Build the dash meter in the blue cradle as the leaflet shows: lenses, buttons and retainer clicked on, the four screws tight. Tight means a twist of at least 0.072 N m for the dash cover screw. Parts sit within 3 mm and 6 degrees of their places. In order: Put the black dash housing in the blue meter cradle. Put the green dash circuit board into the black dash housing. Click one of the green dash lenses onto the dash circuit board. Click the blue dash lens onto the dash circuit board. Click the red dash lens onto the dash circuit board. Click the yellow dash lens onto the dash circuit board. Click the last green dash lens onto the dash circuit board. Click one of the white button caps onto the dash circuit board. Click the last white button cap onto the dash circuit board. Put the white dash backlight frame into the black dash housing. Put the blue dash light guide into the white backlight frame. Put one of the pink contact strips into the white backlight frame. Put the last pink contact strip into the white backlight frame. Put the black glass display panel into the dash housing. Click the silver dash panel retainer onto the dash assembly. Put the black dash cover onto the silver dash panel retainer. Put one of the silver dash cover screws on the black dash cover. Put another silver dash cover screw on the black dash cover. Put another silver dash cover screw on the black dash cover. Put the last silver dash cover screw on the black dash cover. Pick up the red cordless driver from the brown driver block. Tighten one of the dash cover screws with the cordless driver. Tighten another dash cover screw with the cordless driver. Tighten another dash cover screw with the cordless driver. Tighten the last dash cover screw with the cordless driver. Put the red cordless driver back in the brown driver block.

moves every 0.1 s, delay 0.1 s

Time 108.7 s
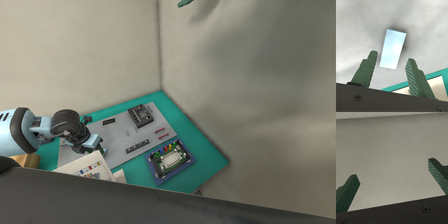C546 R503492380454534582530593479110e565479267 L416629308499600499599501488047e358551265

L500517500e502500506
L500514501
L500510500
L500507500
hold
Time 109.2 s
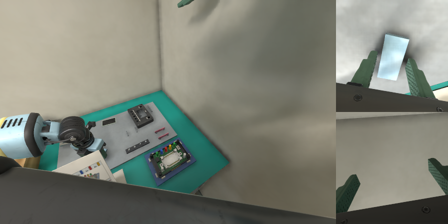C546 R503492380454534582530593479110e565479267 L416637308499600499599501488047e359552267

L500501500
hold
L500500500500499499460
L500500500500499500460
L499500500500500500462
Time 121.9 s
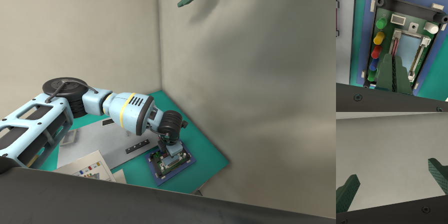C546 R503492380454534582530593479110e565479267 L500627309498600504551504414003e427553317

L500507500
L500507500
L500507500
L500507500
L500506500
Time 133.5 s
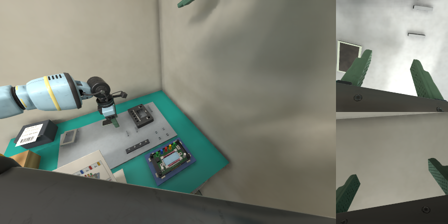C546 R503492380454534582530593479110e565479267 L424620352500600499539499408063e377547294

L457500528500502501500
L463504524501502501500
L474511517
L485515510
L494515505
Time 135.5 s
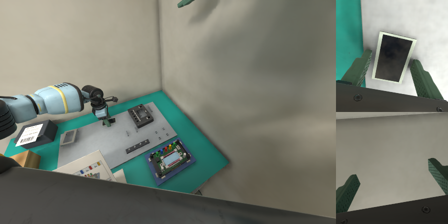C546 R503492380454534582530593479110e565479267 L406638364500600499536500407063e381555297

L500500500500501500460
L500500500500501500460
L500500500500500500460
L500500499500500500490
L500500499500500500490
L500500500500500500490
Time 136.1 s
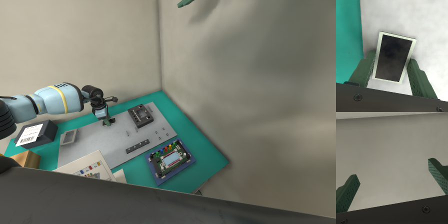C546 R503492380454534582530593479110e565479267 L406638364500600499536500407051e381555297

hold
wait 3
L500494500
L500487500
L500480500
L500477500
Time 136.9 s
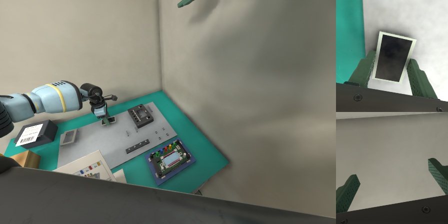C546 R503492380454534582530593479110e565479267 L407633364500600500535500406051e380553296

L501475499
L503475498
L509478495499499500500
L517482490
L529489482500499500500
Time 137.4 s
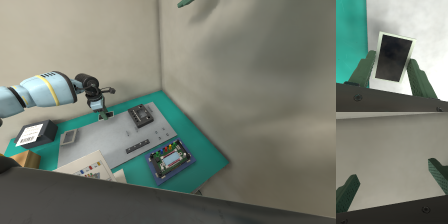C546 R503492380454534582530593479110e565479267 L411621361500600499536499407051e377548295

L539495476500498500500
L545499472500498500500e502495502
L548500471500498499500e506495506
L549500471500498499500
L548501471499498500500
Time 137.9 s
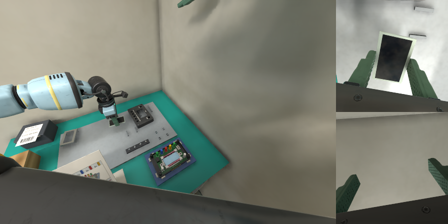C546 R503492380454534582530593479110e565479267 L434620346500600500540500408051e379546296

L548501470499498500500
L548500470500497500500
L548500471e522499517
L548500471500498499500e526498518
L548500471500498499500
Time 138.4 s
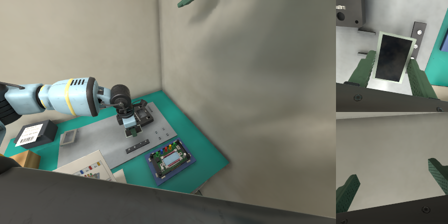C546 R503492380454534582530593479110e565479267 L460620330499600500544500410051e390546305

L548500470500498500500
L548500470499497500500
L548500470
L548500470500498500500e544501516
L547500471500498500500e546501514
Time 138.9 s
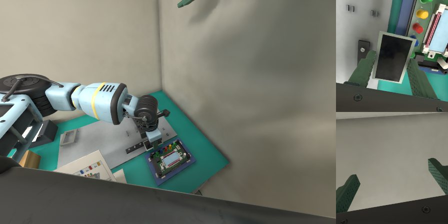C546 R503492380454534582530593479110e565479267 L486620314499600500548500412051e412548315

L542502475500498499500e543504510
L534507479500498499500e536507506
L522511487
L512516492
L505516496
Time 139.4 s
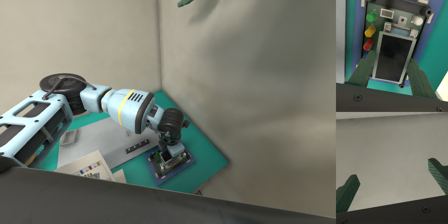C546 R503492380454534582530593479110e565479267 L502625304500600500550500413051e428552318

L502513499500500500500
L500508500
hold
L500500500
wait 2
L500503500
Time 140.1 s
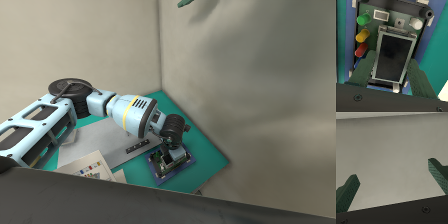C546 R503492380454534582530593479110e565479267 L502628304500600500550500413051e429554318

L501506501500501501500
L501507501
L500506500501501500500
hold
L500501500500500500500
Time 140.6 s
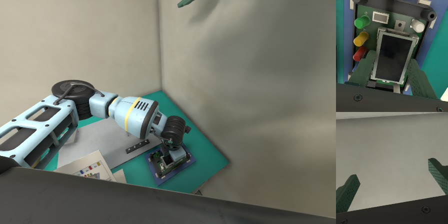C546 R503492380454534582530593479110e565479267 L503631304499600500549501413051e430555318

hold
hold
L500500500500500500510
L500500500500500500506
hold
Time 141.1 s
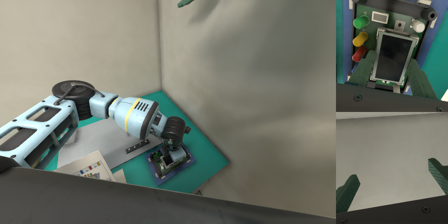C546 R503492380454534582530593479110e565479267 L503631304499600500549501413061e430555318

hold
L500499500
L500494500
L499488500
L497482500
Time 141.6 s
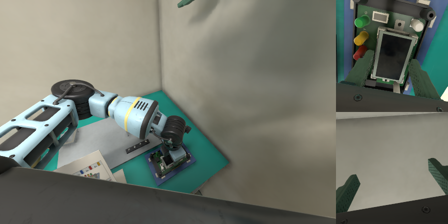C546 R503492380454534582530593479110e565479267 L502629304499600500549501413057e430554318

L494478501500500500540
L484480504500501500540
L473486506500501500538
L460492509500501500500
L451497510499502500500e450492488
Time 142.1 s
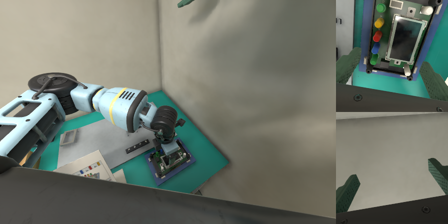C546 R503492380454534582530593479110e565479267 L491620307499600501548501412103e417548316

L447500511499502500500e447493483
L447500511500502500500e448495479
L447500511e450497475
L447501512500502501500e453498472
L447500512e455498468
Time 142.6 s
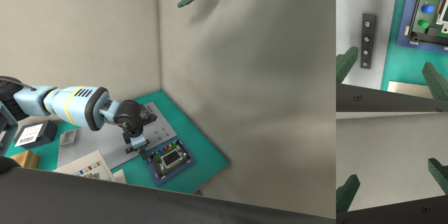C546 R503492380454534582530593479110e565479267 L462620313499600500544500410103e389546304

L447500512500502500500e457498465
L446500511500502500500
L447500511500502500500
L447500512500502501500
L447500512
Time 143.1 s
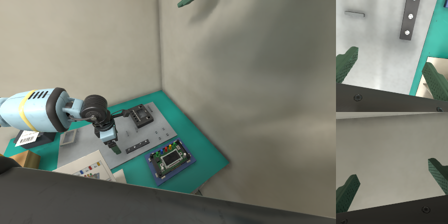C546 R503492380454534582530593479110e565479267 L433620319500600500541500409103e368546283

L448500511500502500500
L447500511500502500500
L447500511
L447500511500502501500
L447500511
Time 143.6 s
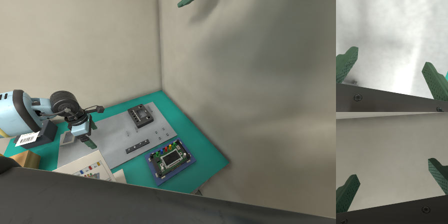C546 R503492380454534582530593479110e565479267 L405620325500600500538500407103e358547266

L447500511500502500500
L447500511500502500500
L447500511500502501500
L449500511500502501500
L453502510500502500500
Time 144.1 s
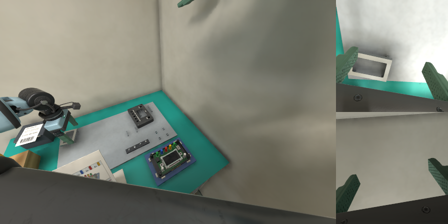C546 R503492380454534582530593479110e565479267 L376620331500600499534499406103e356548259

L464507508
L476513505
L488515503
L496514501
L499508501e501498505
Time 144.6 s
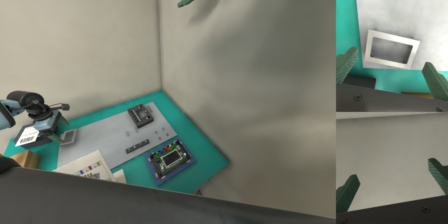C546 R503492380454534582530593479110e565479267 L365626334500600499534499406103e356549261

hold
hold
hold
L500505499500501501500
L500511499
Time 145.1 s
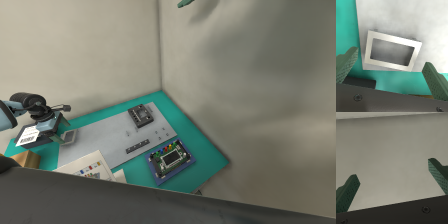C546 R503492380454534582530593479110e565479267 L365628334500600499533499406103e357549262

L501516500
L500517500
L500513500
L500508500
L500504500
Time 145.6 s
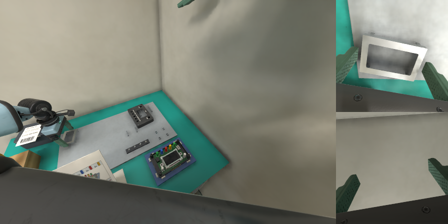C546 R503492380454534582530593479110e565479267 L365635334499600499533499406103e357550264

hold
hold
L500500500500500500460
L500500500500500500460
L500500500500500500460
L500500500500500500490
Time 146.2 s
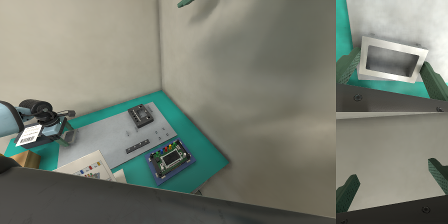C546 R503492380454534582530593479110e565479267 L365635334499600499533499406092e357550264

L500500500500500500490
L500500500500500500490
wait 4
L500494500
L500487500
L500481500
L501478499
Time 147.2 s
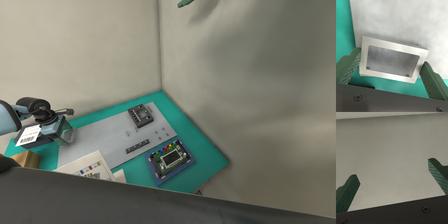C546 R503492380454534582530593479110e565479267 L365630334499600499533500405092e357549262

L503477499
L508478498
L518482497500505500500
L528488494500510500500
L539494492500512500500
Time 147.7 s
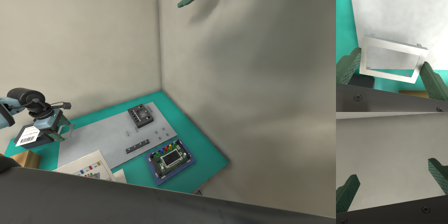C546 R503492380454534582530593479110e565479267 L372620332499600500526500403092e356548259

L549498490499514500500
L553500489499515500500
L553500489500515499500
L553500489500515499500e506496517
L553500489500515499500
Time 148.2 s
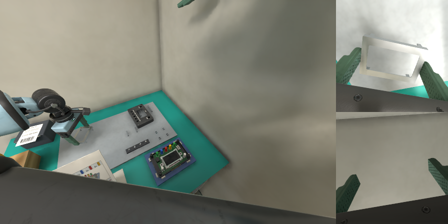C546 R503492380454534582530593479110e565479267 L400620326499600500498499400092e358547265

L553499490500516499500
L553500489499516500500
L553501489499515500500
L553500489500515499500e521495534
L553500489500515499500
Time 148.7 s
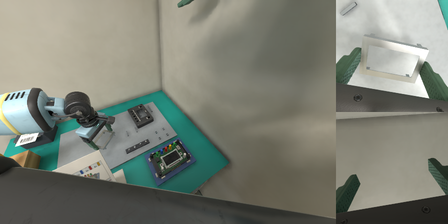C546 R503492380454534582530593479110e565479267 L429619320499600499469499405092e366546280

L553500489500515500500
L554500488500515500500
L554500488500515499500
L553500489500515499500e540498535
L553500489500515499500e545497534
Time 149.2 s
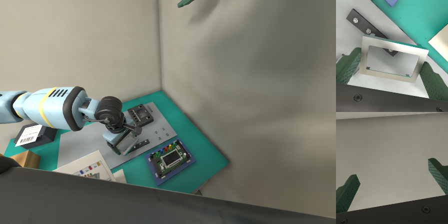C546 R503492380454534582530593478110e565479267 L457620314499600500444499417092e384545301

L553499489500515500500e548499531
L553500489500515500500e550501527
L554500488500516499500e552501523
L553500488499516499500
L550500489500514500500
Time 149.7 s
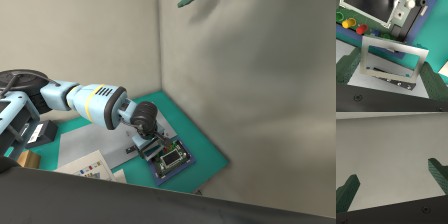C546 R503492380454534582530593478110e565479267 L486620308499600499422499437092e412545315

L545501491500513500500
L534506493500510499500
L521511495500506499500
L510513497500503499500
L504511499
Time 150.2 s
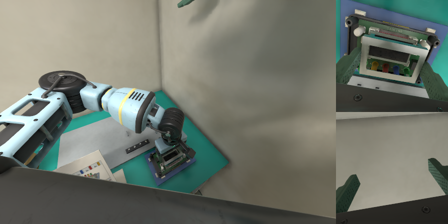C546 R503492380454534582530593479110e565479267 L502623304500600499413499450092e429549318

L501507500
hold
hold
hold
L500503501
L500506501501501501500
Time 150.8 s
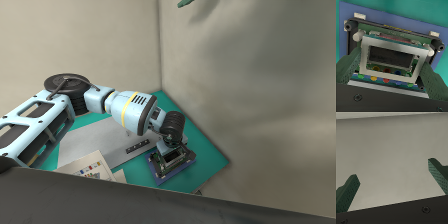C546 R503492380454534582530593479110e565479267 L503626304500600499413500450092e429551318

L500508500
L500508500500500500500
L500508500
L499508500
L500508500
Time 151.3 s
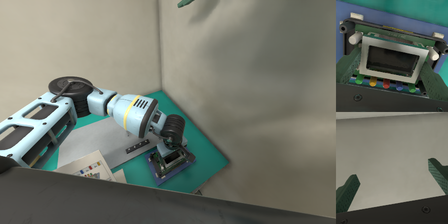C546 R503492380454534582530593479110e565479267 L502630304499600500413499451092e430553318

L500507500
L500506500
L500506500
L500508500
L500510500
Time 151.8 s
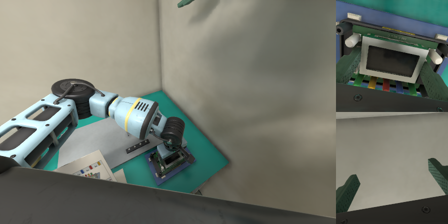C546 R503492380454534582530593479110e565480268 L503632305499600500413500451092e431555318

L500512500
L500512500
hold
hold
L500508500
L500504500e501498501
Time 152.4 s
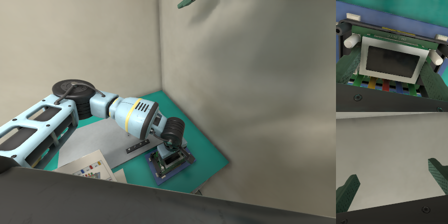C546 R503492380454534582530593478110e565480268 L503633305499600500413499451092e431555318

L500500500
L500497500
L500496500
hold
hold
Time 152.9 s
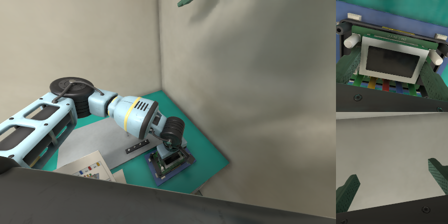C546 R503491380454534582530593479110e565479267 L502631304500600500413500451092e430553318

hold
L500501500
L500502500
L500502500
L500502500500500500510
L500501500500500500505
